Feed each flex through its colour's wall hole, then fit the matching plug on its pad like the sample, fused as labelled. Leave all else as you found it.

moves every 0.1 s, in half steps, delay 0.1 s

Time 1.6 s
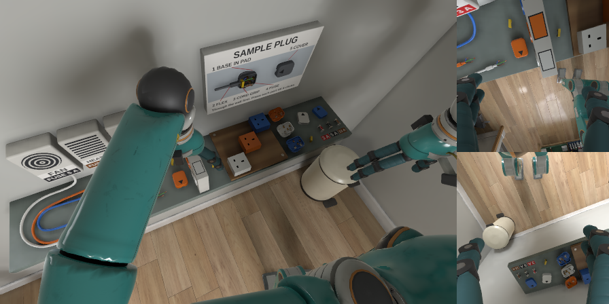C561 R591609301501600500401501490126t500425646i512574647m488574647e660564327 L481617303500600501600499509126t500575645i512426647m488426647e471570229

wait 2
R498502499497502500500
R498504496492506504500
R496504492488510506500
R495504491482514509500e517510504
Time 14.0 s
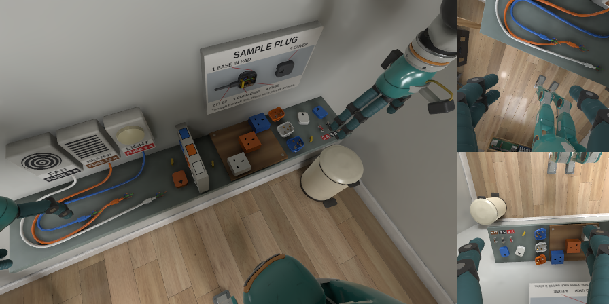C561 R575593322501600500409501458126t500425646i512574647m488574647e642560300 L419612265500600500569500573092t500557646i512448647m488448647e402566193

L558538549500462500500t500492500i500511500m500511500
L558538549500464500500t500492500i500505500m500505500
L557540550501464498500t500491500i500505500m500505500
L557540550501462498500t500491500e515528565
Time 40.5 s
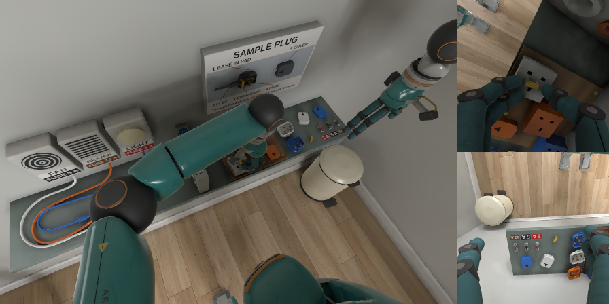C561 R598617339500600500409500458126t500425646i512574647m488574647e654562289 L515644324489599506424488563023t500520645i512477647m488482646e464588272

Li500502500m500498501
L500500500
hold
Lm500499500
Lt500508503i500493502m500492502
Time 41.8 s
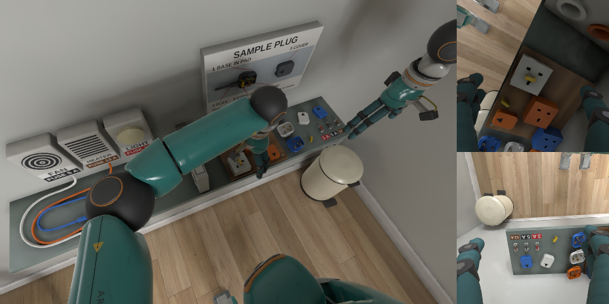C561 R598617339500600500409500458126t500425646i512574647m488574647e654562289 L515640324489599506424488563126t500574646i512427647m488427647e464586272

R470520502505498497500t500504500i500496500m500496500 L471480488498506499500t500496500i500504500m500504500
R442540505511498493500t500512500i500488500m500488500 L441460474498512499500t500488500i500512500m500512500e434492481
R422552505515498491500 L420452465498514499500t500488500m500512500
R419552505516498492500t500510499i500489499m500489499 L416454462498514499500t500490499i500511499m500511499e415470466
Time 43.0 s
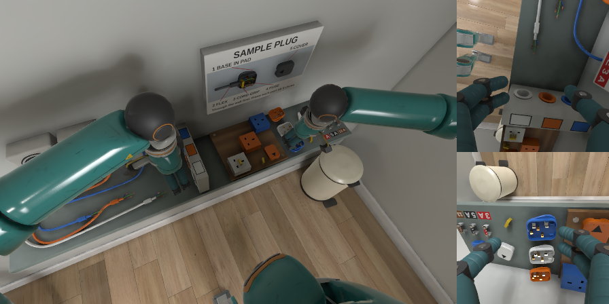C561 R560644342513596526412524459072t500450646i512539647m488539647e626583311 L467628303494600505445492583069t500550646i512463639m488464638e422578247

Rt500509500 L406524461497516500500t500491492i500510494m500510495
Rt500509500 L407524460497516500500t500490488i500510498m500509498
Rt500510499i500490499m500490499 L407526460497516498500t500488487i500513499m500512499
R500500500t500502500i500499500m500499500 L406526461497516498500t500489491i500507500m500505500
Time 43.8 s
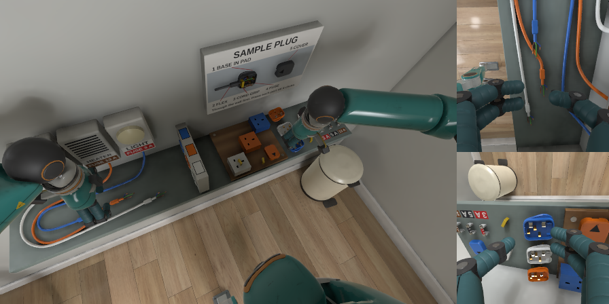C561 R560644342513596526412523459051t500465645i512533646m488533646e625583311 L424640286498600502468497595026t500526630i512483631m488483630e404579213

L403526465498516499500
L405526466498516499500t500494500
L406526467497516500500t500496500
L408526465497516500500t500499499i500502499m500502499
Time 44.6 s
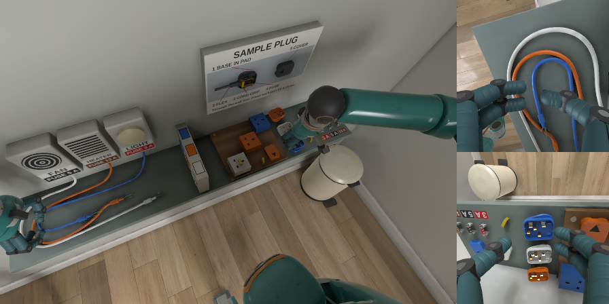C561 R559644342513596526412523459055t500463645i512535646m488535646e625583311 L389649274500600500487500599016t500518629i512485630m488485630e402579200

Lm500499500
hold
hold
hold
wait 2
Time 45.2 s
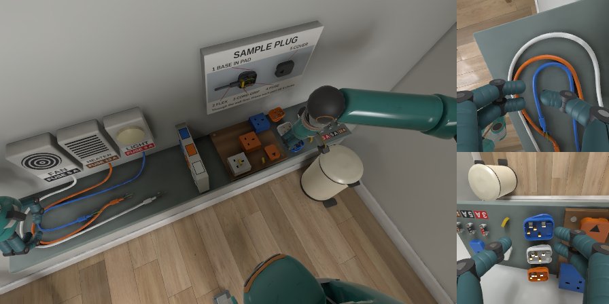C561 R559644342513596526412523459055t500463645i512535646m488535646e625583311 L389649274499600500487500599016t500518629i512484630m488484630e402579200

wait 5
L503518502501496498500
L505534504501494498500
L504538501
L503530502500496500500
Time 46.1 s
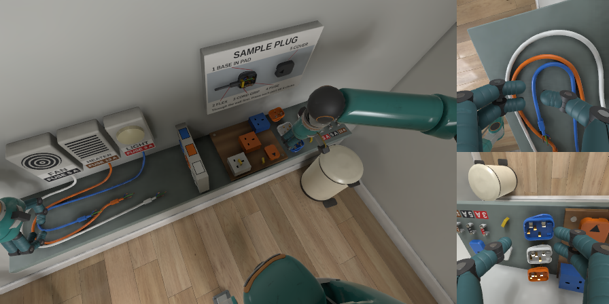C561 R560644342513596526412523459055t500463645i512535646m488535646e625583311 L390654274500600500485500599016t500518629i512484630m488484630e402582201

L502524501
L501520498
hold
hold
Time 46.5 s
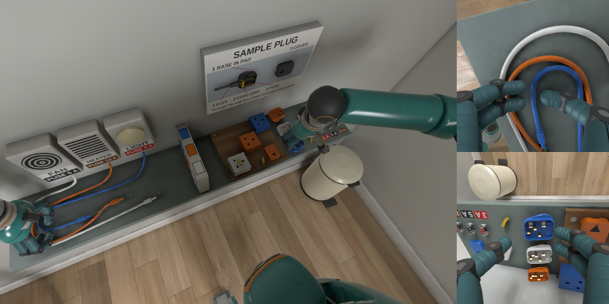C561 R560644342513596526412523459055t500463645i512535646m488535646e625583311 L390659274500600500483500599016t500518629i512484630m488484630e402583202

hold
Lt500495500i500504500m500504500
hold
Lt500495500i500504500m500505500
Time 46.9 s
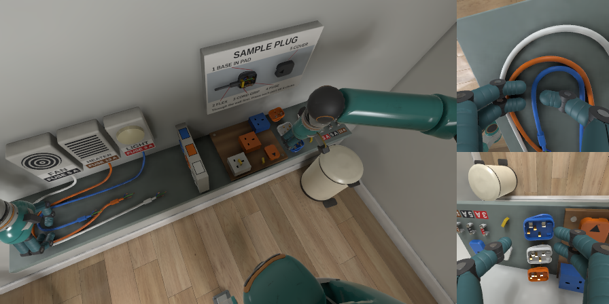C561 R560644342513596526412523459055t500463645i512535646m488535646e625583311 L390659274500600500483500599011t500514629i512486630m488486630e402583202

Lt500496500i500504500m500505500
Lt500497500i500504500m500505500
Lt500497500i500504500m500505500
Lt500497500i500504500m500505500
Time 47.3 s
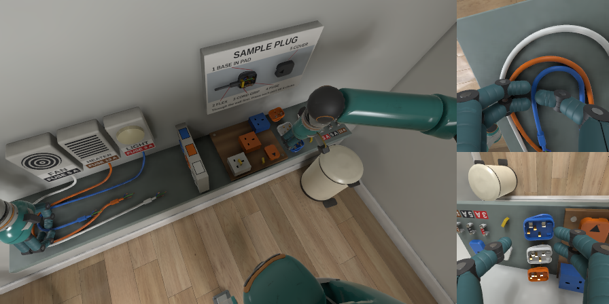C561 R560644342513596526412523459055t500463645i512535646m488535646e625583311 L390659274500600500483500599003t500511629i512490630m488491630e402583202

Lt500496500i500504500m500504500
Lt500496500i500504500
Lt500496500i500505500m500505500
L500498500t500500499i500505500
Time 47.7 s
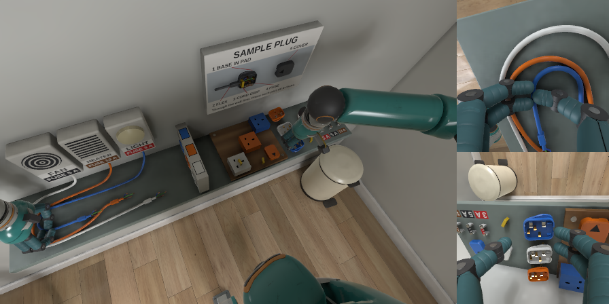C561 R560644342513596526412523459055t500463645i512535646m488535646e625583311 L390659274500600500483500599000t500508630i512493631m488493631e402583202

L500492500i500506500m500503499
L499480502t500498498i500501499
L500466503t500495497i500502498m500503498
L502456501t500492496i500503497m500504497
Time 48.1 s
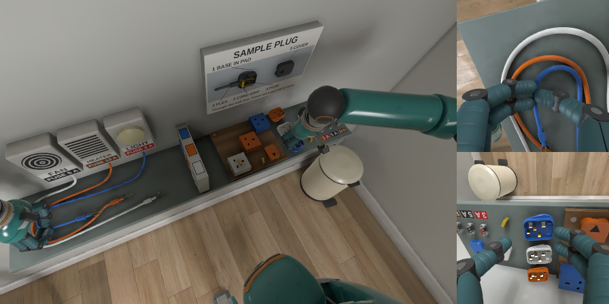C561 R559644342513596526412523459055t500463645i512535646m488535646e625583311 L390656274500600500483500599000t500510631i512496632m488495632e402582201

L500450500t500492495m500505496
L498444499
L500444500m500506496
L500456500i500505497
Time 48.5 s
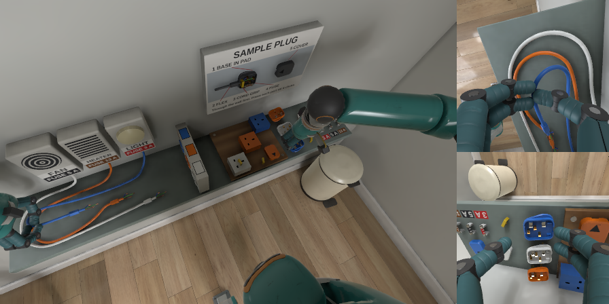C561 R559644342513596526412523459055t500463645i512535646m488535646e625583311 L390644274500600500483500599000t500509630i512495631m488494632e402578200

hold
L500496500
Lt500493496
hold
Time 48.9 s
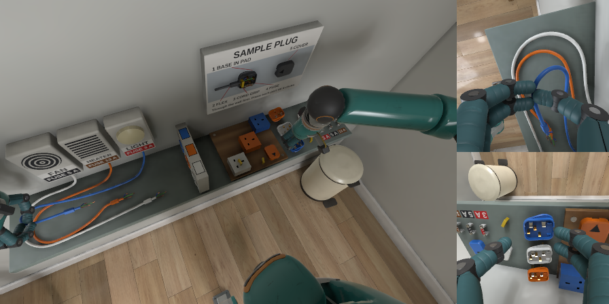C561 R560644342513596526412523459055t500463645i512535646m488535646e625583311 L390640274500600500483500599000t500509630i512495631m488494632e402576200

hold
hold
hold
L525504520511496499500
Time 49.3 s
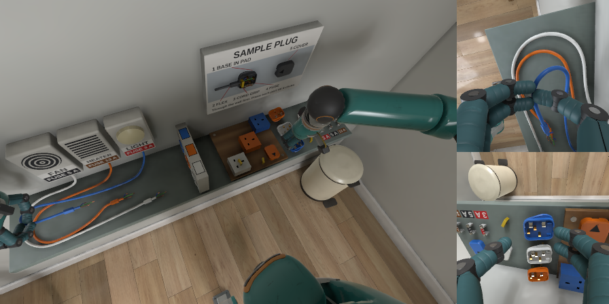C561 R559644342513596526412523459055t500463645i512535646m488535646e625583311 L390640274500600500483500599000t500509631i512495631m488494632e402575200

L552506538522492497500
L564508545528490497500
L565508546530490498500
L565510546531490496500
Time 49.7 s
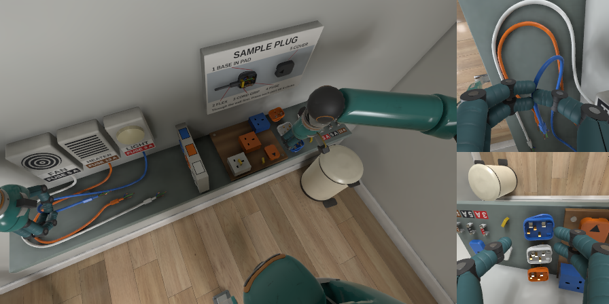C561 R560644342513596526412523459055t500463645i512535646m488535646e625583311 L401642282501599516477484596000t500509631i512495632m488495632e402576198

L568510546531490496500e499504492
L571510543531490496500
L569508542531490496500
L569508544531490496500
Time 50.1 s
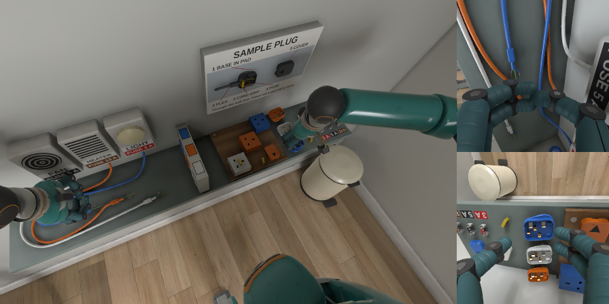C561 R560644342513596526412523459055t500463645i512535646m488535646e625583311 L415644293500593538470464588000t500505629i512497630m488498630e402578197

L569510544531490496500t500497498i500502499m500502499
L568514543532490498500
L565518544532490498500
L556520542531490496500t500499500i500500499m500500501
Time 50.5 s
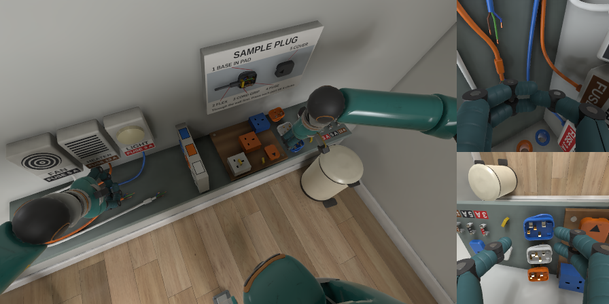C561 R560644342513596526412523459055t500463645i512535646m488535646e625583311 L431647304498579561462443573000t500505629i512497630m488498630e403589200

L547522540529492495500i500500499
L533520536522494497500i500501500
L521514532516494500500t500499499i500501500m500500499e513542516
L509506517508496499500
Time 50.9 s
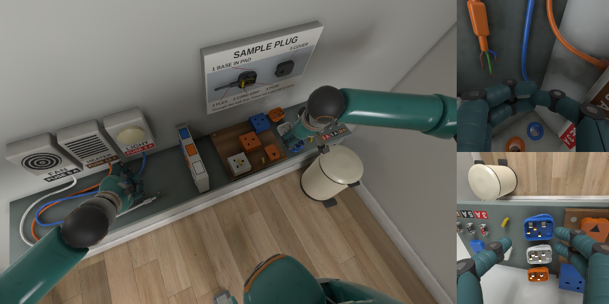C561 R559644342513596526412523459055t500463645i512535646m488535646e625583311 L439650312496569572457434561000t500506630i512496630m488497631e405600202

L503502505
hold
Lm500501500
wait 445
L493478467492504501500
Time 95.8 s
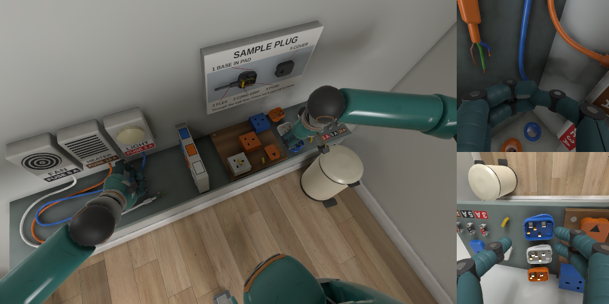C561 R560644342513596526412523459055t500463645i512535646m488535646e625583311 L439650313496567574456432559000t500506629i512496630m488496630e406602204

L482456432483506502500t500502500i500498500m500498500
L463452420475508503500t500507500i500492500m500492500
L447468425469510504500t500511501i500488500m500488500
L431484438465512506500t500509500
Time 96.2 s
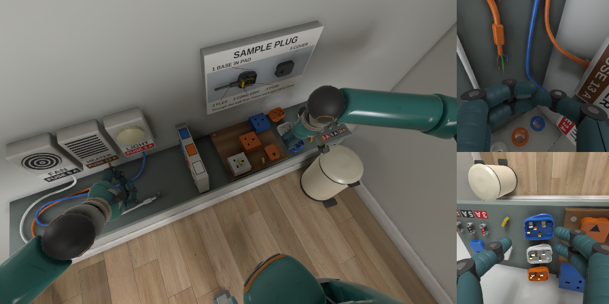C561 R560644342513596526412523459055t500463645i512535646m488535646e625583311 L436644301497575566460439568000t500508629i512495630m488495630e402589197

L420498450463514504500
L415506459462514503500
L416510464465512503500t500501500
L414514468463512504500
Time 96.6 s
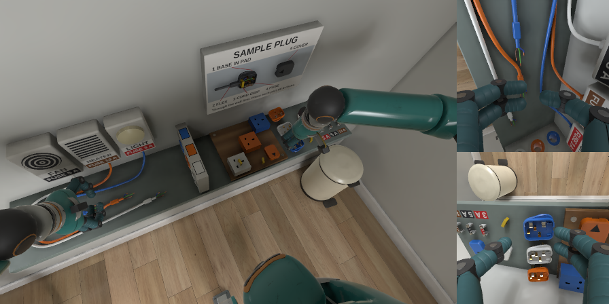C561 R560644342513596526412523459055t500463645i512535646m488535646e625583311 L420643289500590544469458585015t500516629i512485631m488485630e402576191

L412518466463512504500
L414518470463512504500
L414518473465512506500
L423518478468512505500
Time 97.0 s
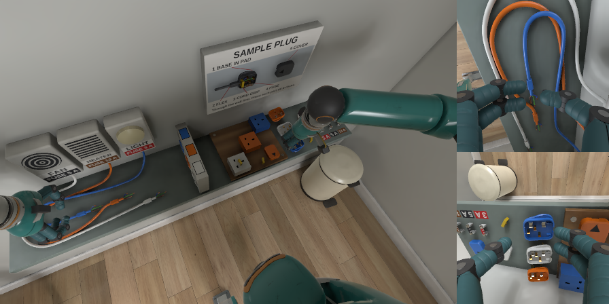C561 R559644342513596526412523459055t500463645i512535646m488535646e625583311 L399647281501599516479485597016t500517629i512484631m488484630e402578198

L435516482473510505500
L462508490483506502500
L487502494
R500500500
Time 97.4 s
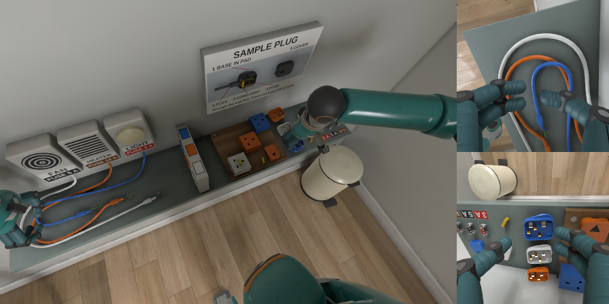C561 R559644342513596526412523459055t500463645i512535646m488535646e625583311 L388649277501600500485501599016t500517629i512484631m488484630e402580204

hold
L502504501
L502520501502500501500
L503536502502502501500
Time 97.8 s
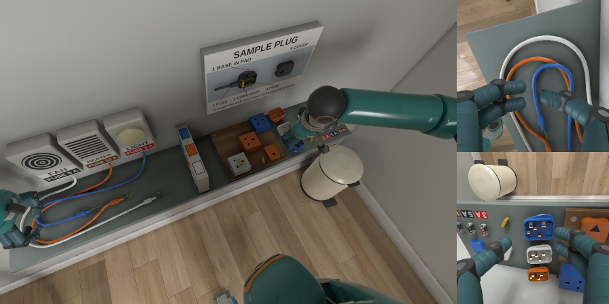C561 R559644342513596526412523459055t500463645i512535646m488535646e625583311 L388650277500600500485500599016t500517629i512484631m488484630e402581204

L503538502
L502532501
L503526500
L500520500
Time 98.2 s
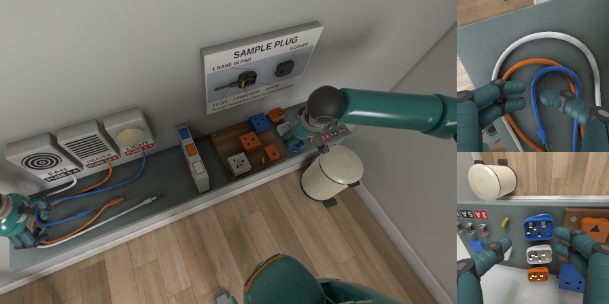C561 R559644342513596526412523459055t500463645i512535646m488535646e625583311 L388657277500600500486500599016t500517629i512484631m488484630e403584205

L500510500
hold
hold
hold
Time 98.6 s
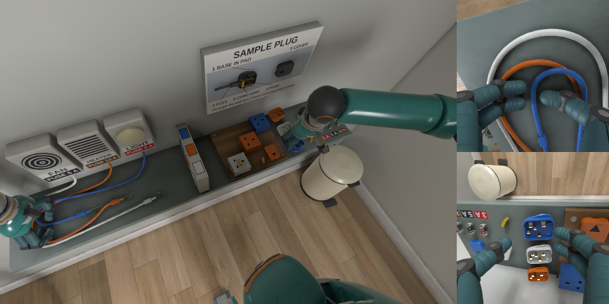C561 R559644342513596526412523459055t500463645i512535646m488535646e625583311 L388659278499600500486500599016t500517629i512484631m488484630e403585205

L498502499
Lt500495500i500504500m500504500
L500502500t500494500i500505500m500505500
hold
Lt500496500i500505500m500505500
Lt500497500i500505500m500505500
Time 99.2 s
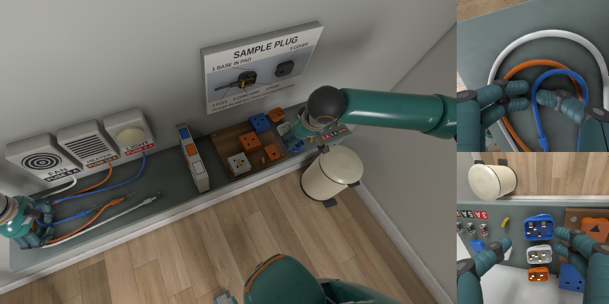C561 R559644342513596526412523459055t500463645i512535646m488535646e625583311 L388660277499600500486500599007t500512629i512487631m488489630e403585205

Lt500497500i500506500m500505500
Lt500496500i500506499m500505500
Lt500496500i500506499m500505500
Lt500495499i500502499m500506499
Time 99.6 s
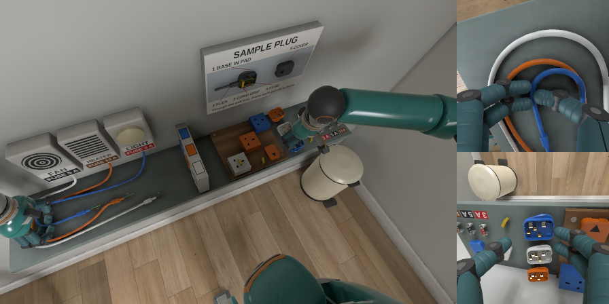C561 R560644342513596526412523459055t500463645i512535646m488535646e625583311 L388659277499600500486500599001t500509631i512490632m488493632e403585205

Lt500500499i500501499m500506499
Lt500497498i500503498m500503498
Lt500495496i500505497m500504497
Lt500493495i500507496m500505496
